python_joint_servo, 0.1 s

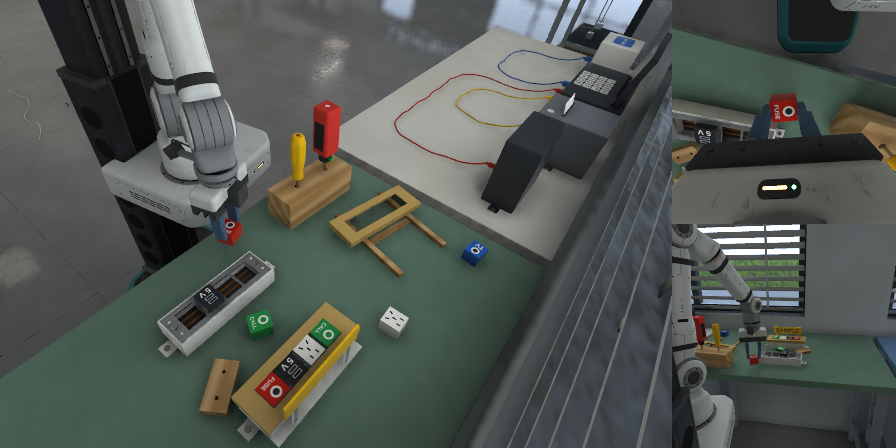R joints 38 2 137 0 42 -44, 315 -196 67, 0 1 -100, -10 100 1, 37. Torso joints 372. Camera 690 -591 631, -25 64 -72, 90 43 7
arm.servo_j([0.659, 0.028, 2.384, 0.007, 0.740, -0.764])
arm.gripper.move(0.037)
torso.move(0.372)

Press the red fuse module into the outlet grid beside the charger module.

arm.servo_j([0.707, 0.033, 2.293, 0.010, 0.824, -0.517])
arm.gripper.move(0.027)
